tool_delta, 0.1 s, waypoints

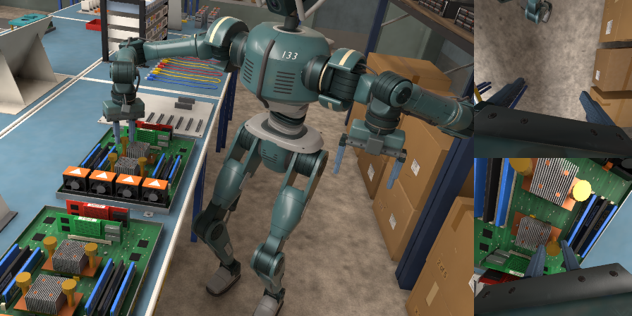R -272 604 1085, -1 100 0, -86 0 -51, 31. L 345 461 773, 0 100 0, 94 0 -34, 110. Base. Camera 679, 6 50 86, 99 -12 0

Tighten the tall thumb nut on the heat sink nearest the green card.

R500500500499500422500 L500500500500499500500 B501500500
